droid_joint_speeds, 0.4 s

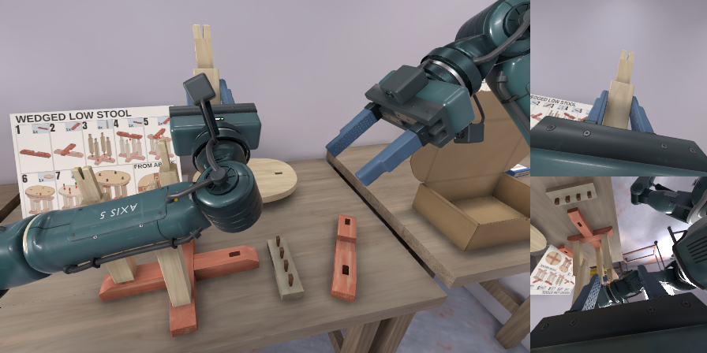R joints 68 56 -27 109 -56 96 -30, 377 -188 324, -2 75 -66, -100 -4 -1, 66. L joints 80 10 -78 108 -28 -94 -107, 538 -21 384, 94 5 34, 7 -100 -3, 36. Torso joints 260. Base. Camera 117 -20 472, 84 -19 -51, -22 -98 0

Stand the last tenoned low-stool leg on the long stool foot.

[0.03, -0.01, 0.00, -0.02, 0.01, 0.02, 0.01, 0.40, -0.40, -0.05, -0.62, -0.22, -0.82, -0.14, 0.61, 0.76, -0.009, 0.000, 0.000, 0.000]
